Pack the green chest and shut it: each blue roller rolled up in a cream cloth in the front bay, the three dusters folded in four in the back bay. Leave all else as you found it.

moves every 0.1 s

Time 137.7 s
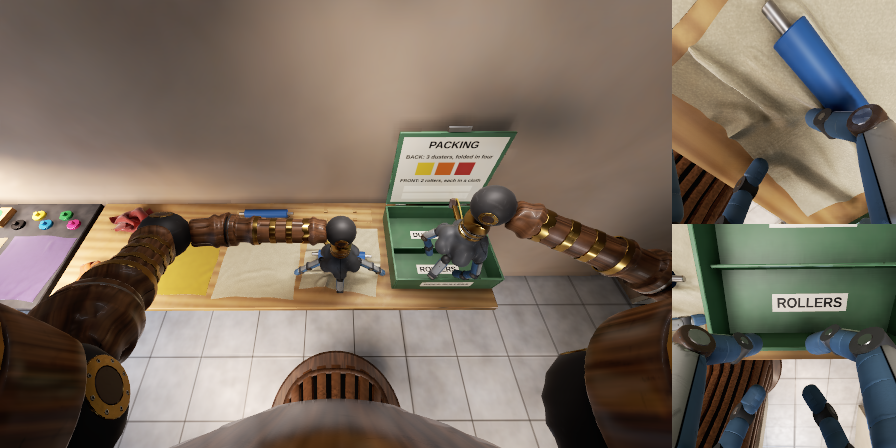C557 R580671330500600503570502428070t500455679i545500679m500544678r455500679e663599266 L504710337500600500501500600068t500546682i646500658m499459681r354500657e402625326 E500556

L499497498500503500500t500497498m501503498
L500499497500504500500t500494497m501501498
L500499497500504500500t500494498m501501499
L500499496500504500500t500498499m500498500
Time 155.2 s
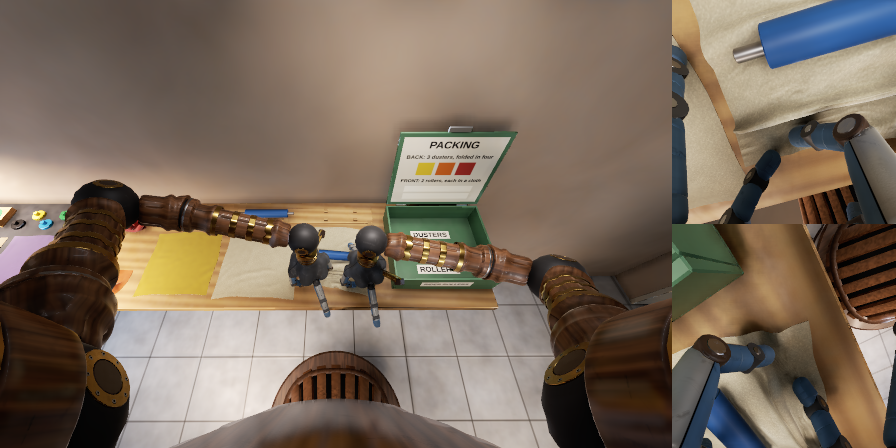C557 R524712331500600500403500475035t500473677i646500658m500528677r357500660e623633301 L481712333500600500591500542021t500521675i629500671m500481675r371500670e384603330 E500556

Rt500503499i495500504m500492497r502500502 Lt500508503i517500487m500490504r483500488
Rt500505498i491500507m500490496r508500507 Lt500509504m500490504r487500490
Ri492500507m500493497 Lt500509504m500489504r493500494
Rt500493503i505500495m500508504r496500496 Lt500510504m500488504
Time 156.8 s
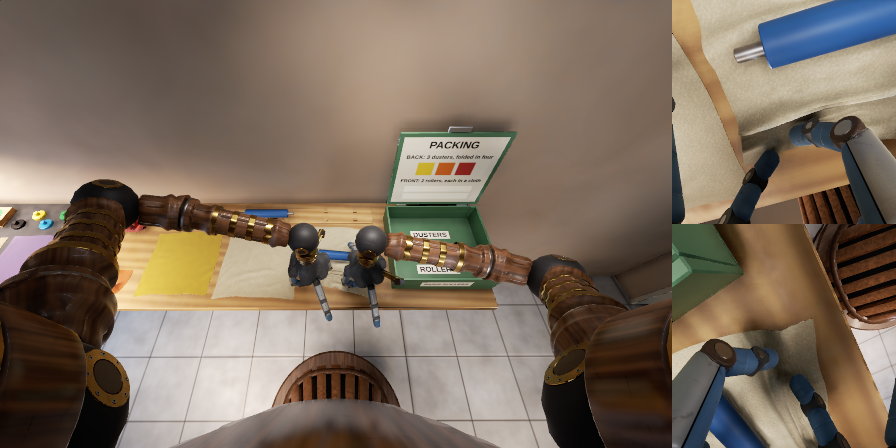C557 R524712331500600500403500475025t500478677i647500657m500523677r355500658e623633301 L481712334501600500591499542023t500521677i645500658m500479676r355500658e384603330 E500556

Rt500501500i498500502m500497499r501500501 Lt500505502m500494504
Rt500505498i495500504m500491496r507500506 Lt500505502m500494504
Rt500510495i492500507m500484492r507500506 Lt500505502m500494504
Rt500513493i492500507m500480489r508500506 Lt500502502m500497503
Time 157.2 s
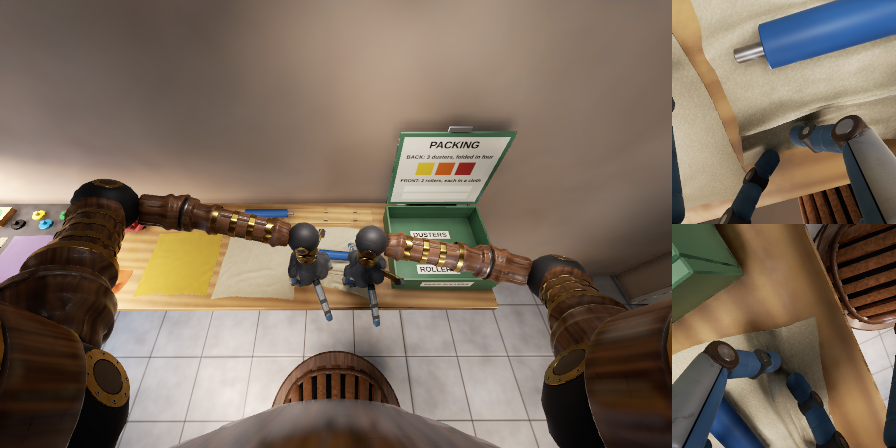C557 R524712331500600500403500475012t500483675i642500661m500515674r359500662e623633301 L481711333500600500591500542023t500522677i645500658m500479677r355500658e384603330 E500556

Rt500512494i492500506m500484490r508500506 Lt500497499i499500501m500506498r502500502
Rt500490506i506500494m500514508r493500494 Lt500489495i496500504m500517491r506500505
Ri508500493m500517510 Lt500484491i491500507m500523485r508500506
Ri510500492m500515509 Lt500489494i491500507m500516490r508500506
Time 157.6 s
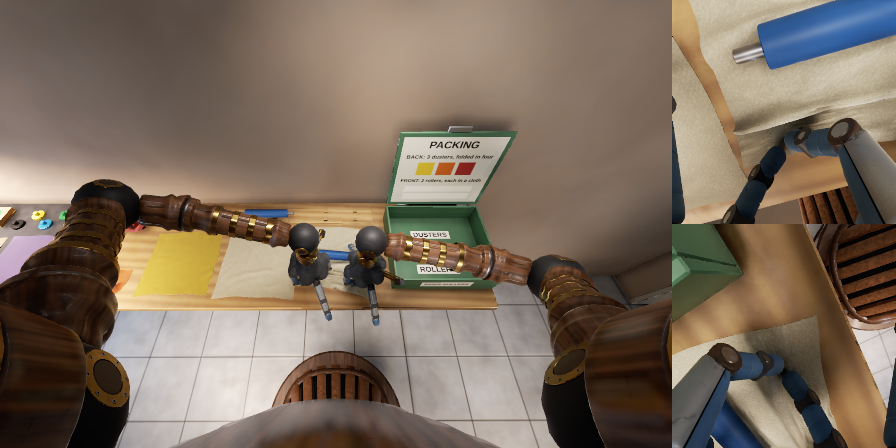C557 R524712331500600500403500475011t500485675i642500661m500516675r357500661e623633301 L481712333500600500591500542000t500512672i641500662m500494670r359500662e384603329 E500556

Rt500493504 Lt500510506i505500496m500484509r495500496
Rt500496503i501500499m500504503 Lt500510507m500484510r492500494
Rt500497503 Lt500507505i506500495m500490507r494500495
Rt500495503m500504503 Lt500506504i502500498m500493504r497500498
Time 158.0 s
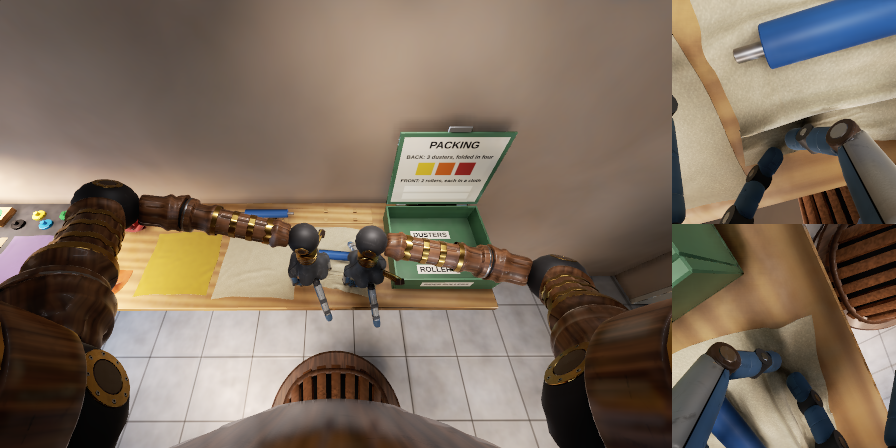C557 R524712331500600500403500475015t500483677i645500658m500518677r354500658e623633301 L481712333500600500591500542011t500515676i644500659m500485676r355500658e384603330 E500556

Rt500497502m500502502 Lt500504503m500495503
Rt500501499i498500501m500496498r502500502 Li503500497m500494504
Rt500507497i493500506m500489494r507500506 Lt500506504m500494504
Rt500509496i492500506m500487493 Lt500503502i502500498m500497501r501500501
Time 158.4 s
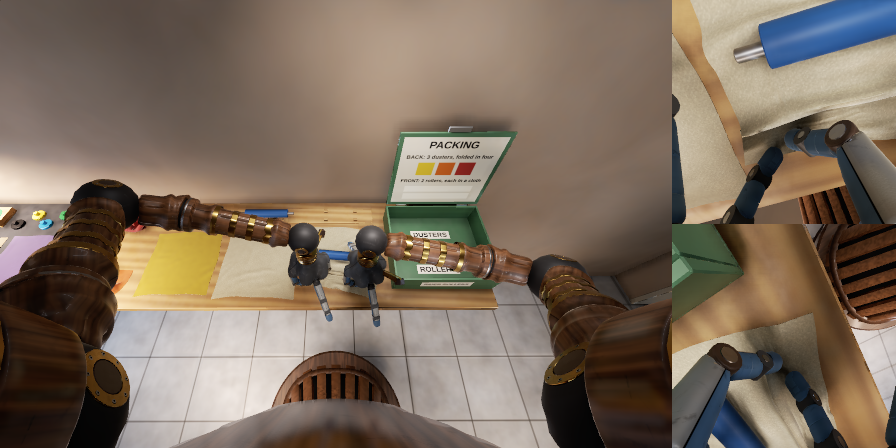C557 R524712331500600500403500475009t500485676i643500660m500514675r356500659e623633301 L481712333500600500591500542010t500515676i644500660m500485676r354500657e384603330 E500556

Rt500506497i492500506r508500506 Lt500499500i499500500m500503499r504500503
Rt500492504i506500495m500510506r495500495 Lt500498500i494500505m500504498r507500506
Rt500491505r493500494 Lt500498499i493500505m500505497r508500506
Rt500495503i506500495m500507504r494500495 Lt500494497i495500504m500510494r508500506
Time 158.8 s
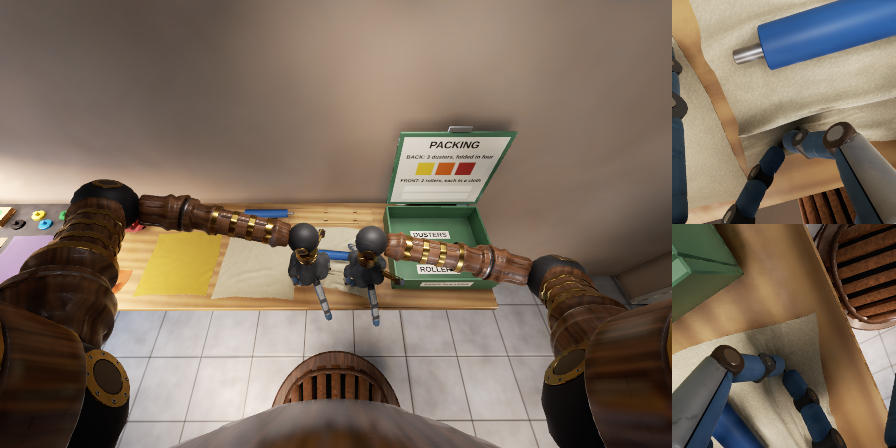C557 R524712331500600500403500475007t500486676i643500660m500513676r357500660e623633301 L481712333501600500591499542004t500512675i636500666m500488675r360500663e384603329 E500556

Rt500496503i503500498m500505503r497500498 Li497500502m500509495r508500506
Rt500498501i500500501m500499500r500500501 Li498500501r508500505
Rt500503499i495500504m500493497r506500505 Lt500507505i514500489m500490507r489500491
Rt500509495i493500506m500484491r507500506 Lt500506504i514500489m500492505r488500490
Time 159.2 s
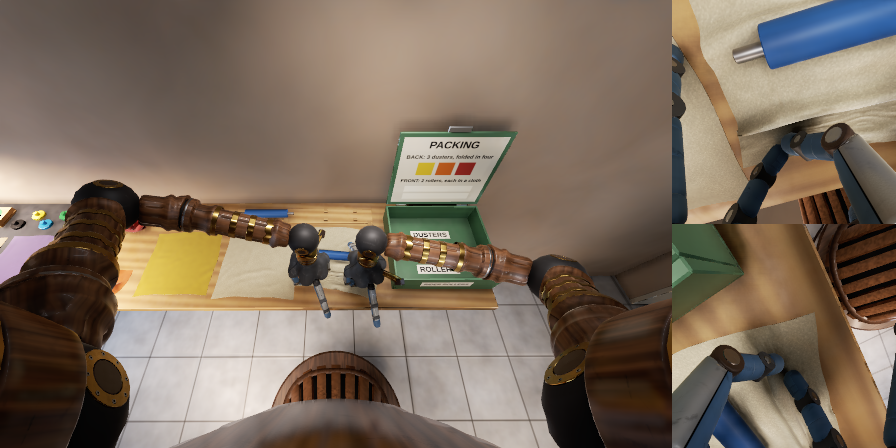C557 R524712331500600500403500475006t500487676i644500659m500512676r356500660e623633301 L481712333500600500591500542000t500509674i634500668m500492673r367500667e384603329 E500556

Rt500514491i491500507m500478485r508500506 Lt500499500i506500495m500503499r493500495
Rt500511493i494500504m500483488r508500506 Lt500504503i504500496m500497502r495500496
R500499499t500493505i510500491m500510507r493500494 Lt500499500i500500499m500504498r502500502
Rt500496503i513500489m500505503r492500494 L500500499t500495498i494500505m500509495r507500506
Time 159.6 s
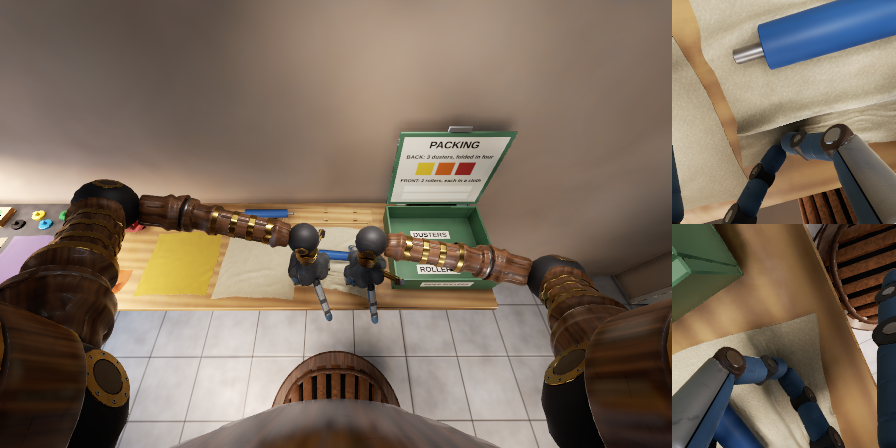C557 R524712331500600500403500475000t500490674i631500670m500506673r363500665e623633301 L481712333500600500591500542000t500510675i643500660m500490675r356500659e384603329 E500556

Rt500502499i510500492m500496498r500500499 Lt500492495i492500506m500514491r508500506
Rt500496503i510500492m500505503r496500497 Lt500489493i492500506m500518488r508500506
R500499499t500502499i506500495m500496498r500500499 L500499499t500489493i492500506r508500506
Rt500508495i503500498m500487492r504500503 Lt500506503i510500492m500493504r490500492
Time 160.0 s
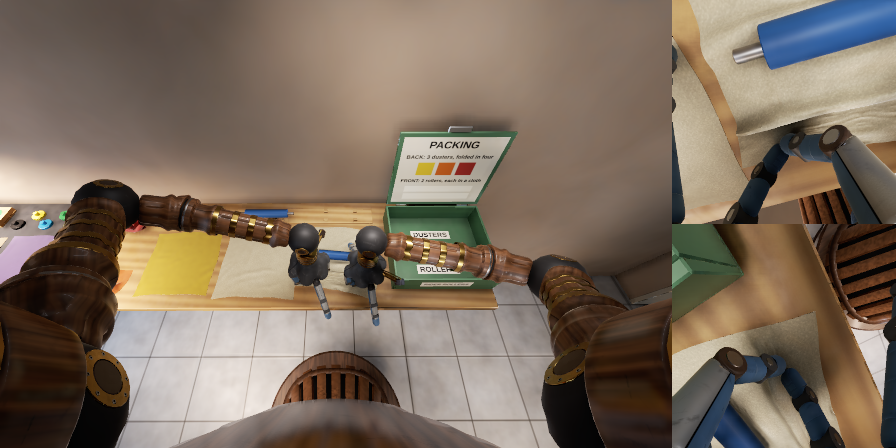C557 R524712331500600500403500475001t500489676i641500662m500510676r356500659e623633301 L481712333500600500591500542000t500508674i634500667m500494673r366500667e384603329 E500556

Rt500497502i505500495m500502502r499500499 Lt500499500i507500495m500502499r493500495
Rt500502499i502500498m500496498r496500497 Lt500492495i499500500m500512492r501500500
Rt500509495i497500502m500487491r497500497 Lt500488493i492500506m500518488r508500506
Rt500497502i503500498m500504502r494500494 Lt500490494m500515490r508500506
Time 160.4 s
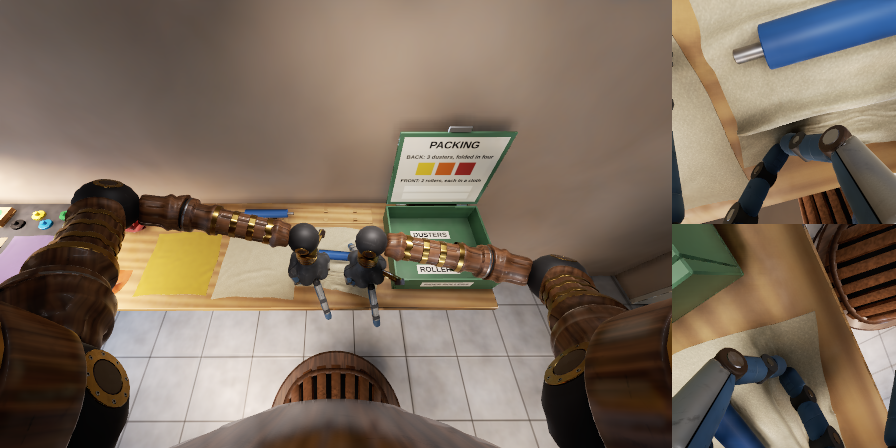C557 R524712331500600500403500475000t500490675i643500660m500506674r359500662e623633301 L481712333500600500591500542000t500508675i636500665m500494673r364500666e384603329 E500556

Rt500501500i498500502m500498499r499500499 Lt500505504i510500492m500493505r490500492
Rt500496503i504500496m500506505r495500495 Lt500505503m500494504
Rt500499501i502500499m500501501r498500498 L500499499t500497498i505500496m500505497r495500496
Rt500507496i497500502m500490494r504500503 Lt500503502i504500497m500497502r496500496
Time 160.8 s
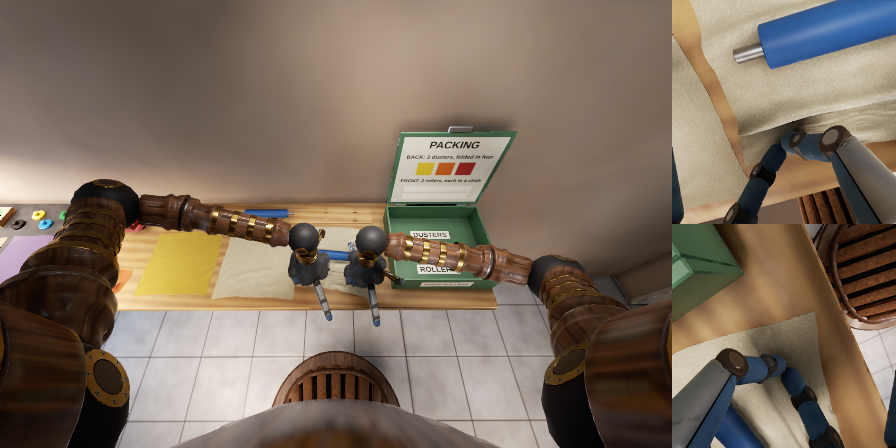C557 R524712331500600500403500475000t500489677i644500659m500509677r356500659e623633301 L481712333500600500591500542000t500510676i644500659m500491676r356500660e384603330 E500556

Rt500498501i502500498m500502501r498500499 Lt500496498i498500502m500507496r502500501
Rt500503498i498500502m500495497r502500502 Lt500489494i493500506m500516490r507500505
R500499499t500508495i494500505m500487492r506500505 Lt500485490i492500506m500523484
Rt500512493m500481487 Lt500487491i492500506m500520486r508500506
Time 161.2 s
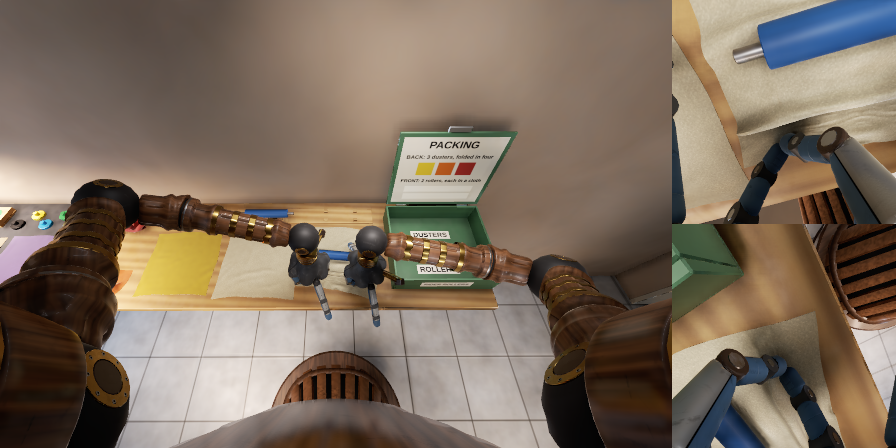C557 R524712331500600500403500475000t500491676i642500661m500506675r358500661e623633301 L481712333500600500591500542000t500507675i638500664m500493675r362500664e384603329 E500556

Rt500512493i492500506m500482488r508500506 Lt500505503i508500493m500495504r492500494
Ri492500506r508500506 Lt500501501i508500493m500500501r492500494
Ri492500505m500484489r508500505 Lt500494497i501500499m500510494r499500499
Rt500495502i511500491m500505503r489500491 Lt500488492i492500506m500518487r508500506
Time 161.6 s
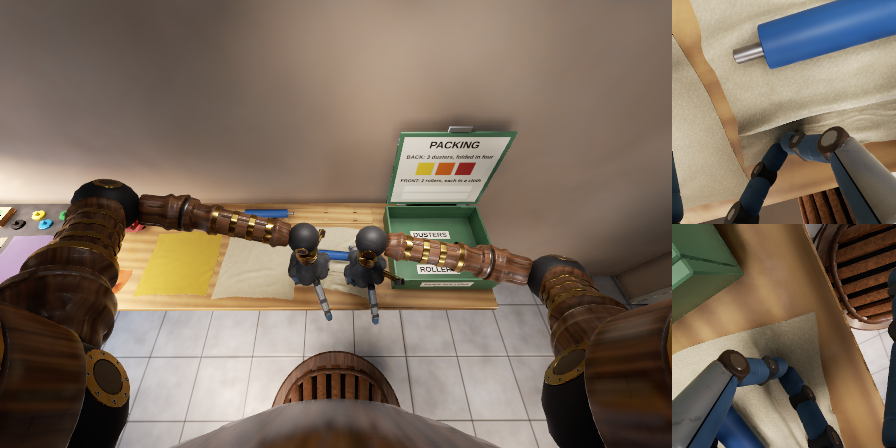C557 R524712331500600500403500475000t500491676i632500668m500505675r368500668e623633301 L481712333500600500591500542000t500508676i642500660m500492676r358500661e384603330 E500556

Rt500496502i509500493m500504502r491500494 Lt500487491i492500506m500519486
Rt500496503i513500490m500506504r487500490 Lt500486491i492500506m500521485r508500506
Rt500500502m500501502 L500499499t500501503i510500492m500498504r490500492
Rt500501502m500499502
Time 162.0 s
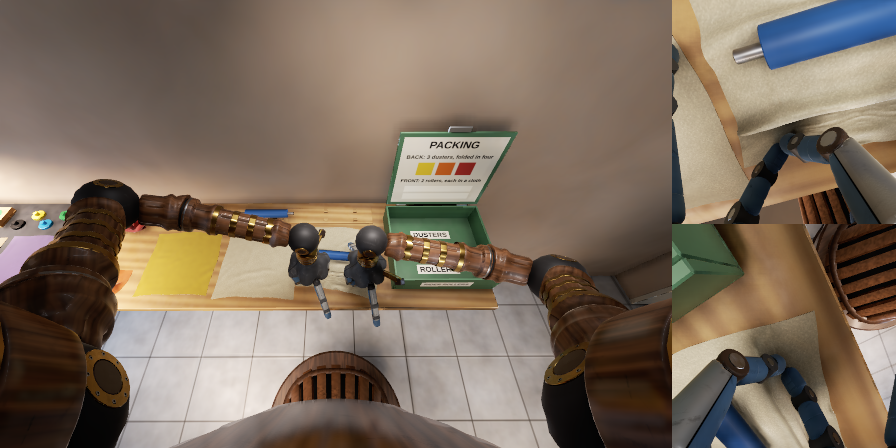C557 R524711331500600500403500475000t500489678i644500659m500509678r356500659e623633301 L481712333500600500591500542000t500507676i635500666m500493676r365500666e384603329 E500556

R500500499t500502501m500498501 Lt500500503m500500503
Rt500503501m500496502 Lt500497501m500504503
Rt500504500m500495502 Lt500496500m500505502
Rt500505500m500494501 Lt500493501m500506501
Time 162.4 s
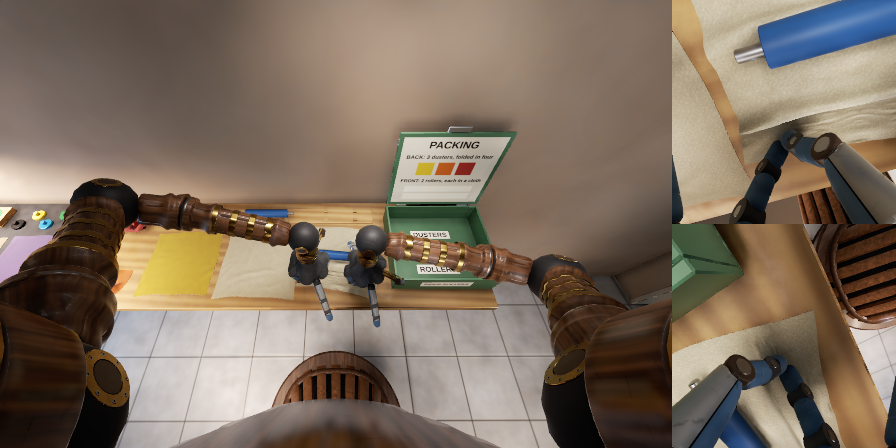C557 R524711331500600500403500475000t500490680i645500658m500506680r354500658e623633301 L481711334500600500591500542000t500510681i646500658m500495681r354500658e384602330 E500556

Rt500508500 Lt500488495i498500502m500512494r502500502
Rt500511497m500494497 Lt500481487i492500506m500526485r507500506
Rt500515490i495500504m500480489r505500504 Lt500474481m500537475
Rt500522484i492500506m500467479r507500506 Lt500474482i492500506r508500506
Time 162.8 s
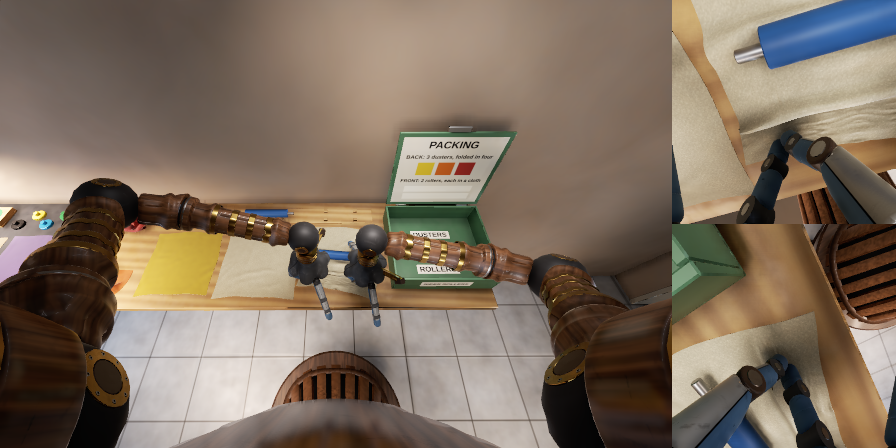C557 R524710331500600500403500475000t500492682i645500659m500506682r355500658e623633302 L481711334501600500591499542000t500509681i639500663m500496681r359500662e384602330 E500556

Rt500525482i492500506m500463475r508500506 L499504499i492500506r508500506
Rt500525483i492500506r508500506 Li492500505r508500506
Ri492500506r508500506 Li492500505r508500505
Ri492500505m500465476r508500505 Li492500505r508500505
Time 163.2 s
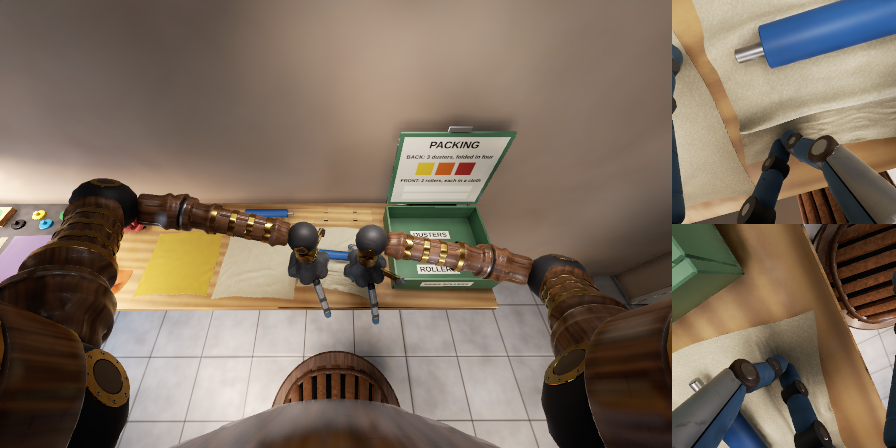C557 R524711331500600500403500475000t500491681i634500666m500504681r365500666e623633301 L481710334501600500591499542000t500509682i630500669m500497680r368500669e383602330 E500556

Ri492500505r508500505 Li492500505r508500505
Ri492500505r508500505 Li492500504r508500505
Ri492500505r508500505 Li492500504r508500504
Ri491500505r508500505 Li493500504
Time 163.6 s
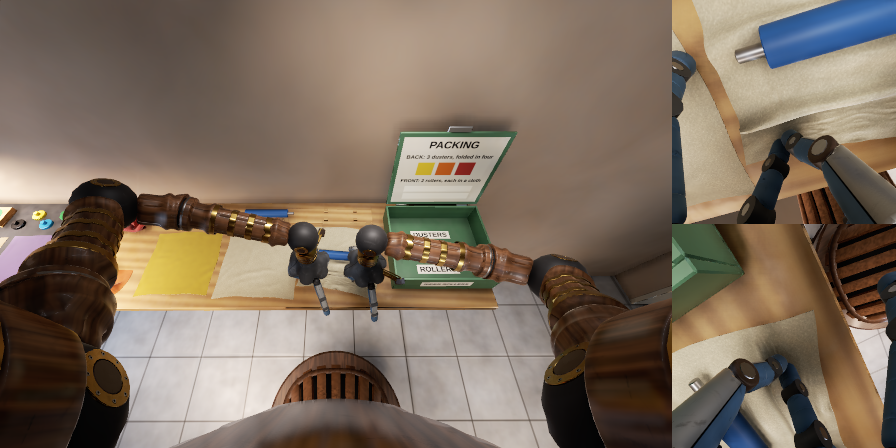C557 R524711331500600500403500475000t500491681i625500672m500504681r372500671e623633301 L481710334501600500591499542000t500509682i621500674m500497680r378500674e383602330 E500556

Ri492500504r509500505 Li495500503r504500502
Ri493500503r508500504 Lr504500502
hold
Rr506500503
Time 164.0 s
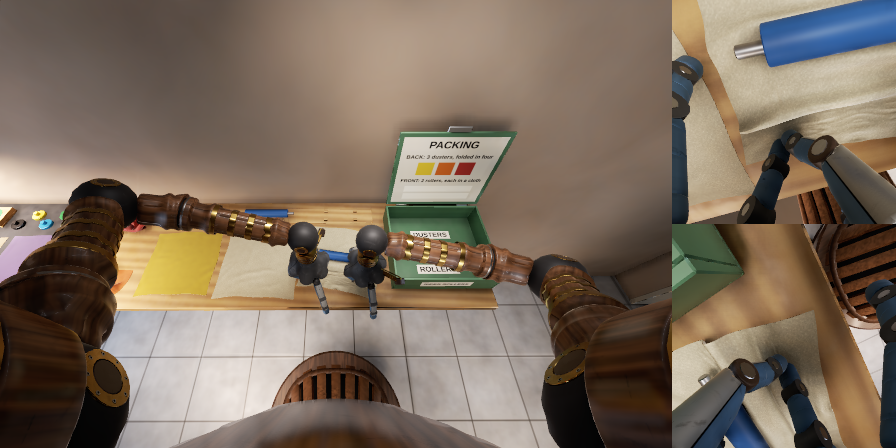C557 R524711331500600500403500475000t500491681i616500677m500504681r379500674e623633301 L481710334501600500591499542000t500509682i616500677m500497680r383500677e383602330 E500556

Rr506500503 Li499500500
hold
hold
hold
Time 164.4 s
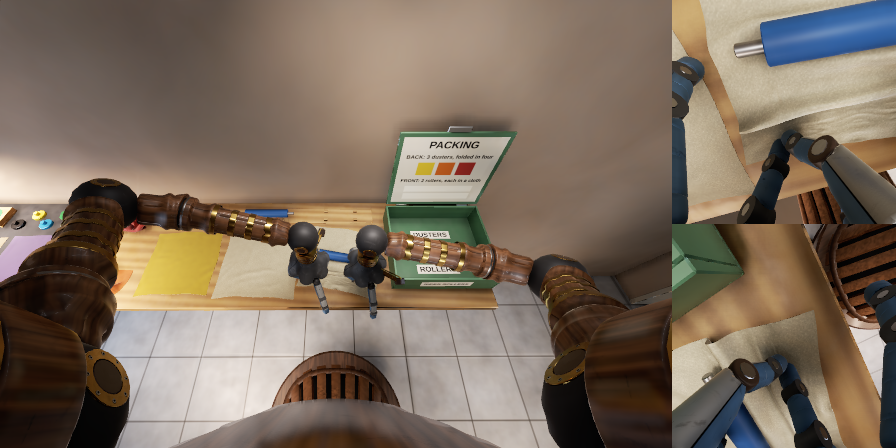C557 R524711331500600500403500475000t500491681i616500677m500504681r382500676e623633301 L481710334501600500591499542000t500509682i615500677m500497680r384500677e383602330 E500556

hold
hold
hold
hold
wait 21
